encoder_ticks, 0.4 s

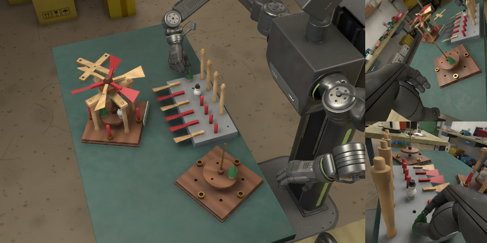R joints 94 93 -113 110 132 -62 -43, 339 -321 80, -40 31 -86, 62 79 0, 5, tips 13 26 104, 13 51 106, 5 36 62, -8 34 55, -18 33 50. L joints 64 123 -50 129 134 -64 -38, 295 370 265, 0 0 -100, -71 70 0, 36, tips 12 -15 104, 18 -63 105, 3 -64 105, -10 -64 102, -23 -66 92. Torso joints 665. Base. Camera 764 866 1233, -21 -62 -75, -94 33 -1
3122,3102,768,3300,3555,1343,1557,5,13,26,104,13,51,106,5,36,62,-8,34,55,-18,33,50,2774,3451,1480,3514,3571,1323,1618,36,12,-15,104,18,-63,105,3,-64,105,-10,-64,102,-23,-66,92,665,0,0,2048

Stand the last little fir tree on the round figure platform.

3148,3026,824,3324,3544,1360,1690,0,14,34,102,14,43,103,5,37,57,-8,34,52,-17,33,47,2773,3451,1480,3513,3571,1323,1618,36,12,-15,104,18,-63,105,3,-64,105,-10,-65,102,-23,-66,91,665,0,0,2048
